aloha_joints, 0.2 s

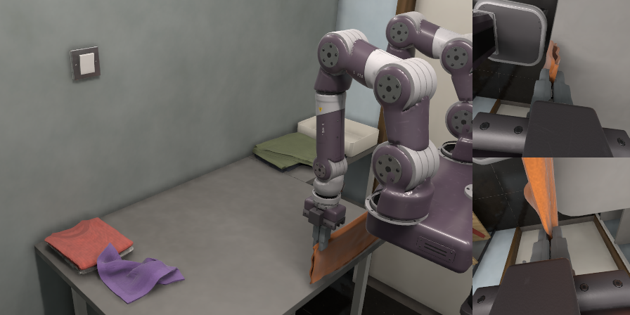R joints 1 19 46 129 33 -17 -121, 236 -228 927, -1 -16 -99, 100 -2 0, 6. L joints -9 12 55 120 0 -8 98, 251 158 923, 0 0 -100, 100 -2 0, 7. Torso joints 811. Base. Camera -297 1094 1667, 61 -67 -43, -73 -68 2
[-0.160, 0.201, 0.965, 2.102, -0.007, -0.133, 1.719, 0.08, 0.018, 0.337, 0.803, 2.260, 0.571, -0.302, -2.116, 0.07, 0.811, 0.000, 0.000, 0.000]

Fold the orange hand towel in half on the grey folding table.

[-0.158, 0.201, 0.964, 2.102, -0.009, -0.132, 1.720, 0.08, -0.105, 0.441, 0.696, 2.311, 0.794, -0.372, -2.202, 0.05, 0.811, 0.000, 0.000, 0.000]
